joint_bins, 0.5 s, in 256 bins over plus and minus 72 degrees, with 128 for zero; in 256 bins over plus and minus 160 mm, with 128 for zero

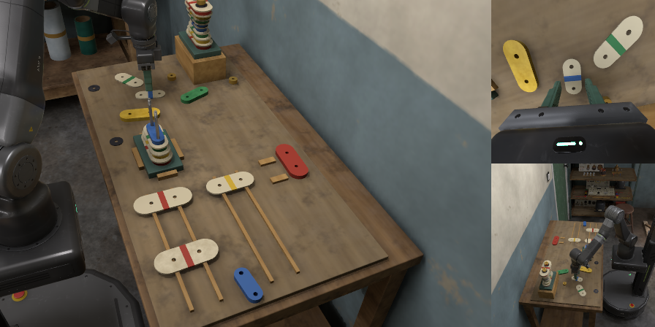R joints -52 41 79 0 60 62, 441 377 59, 0 0 -100, 18 98 0, 47. Torso joints 372. Camera 250 -843 823, 29 69 -67, 93 -36 4

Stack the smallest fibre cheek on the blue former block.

128 128 128 128 128 128 108 128
